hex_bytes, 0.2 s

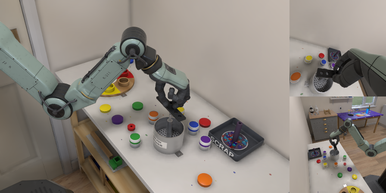R 97 590 731, 0 100 0, 100 0 7, 11, tips 20 41 148, 31 71 150, 8 71 150, -14 51 67. Base. Camera 796, 1 61 79, 100 -2 0

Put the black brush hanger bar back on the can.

84982184A800800800FFF800800800800800800800800800800800800800800800
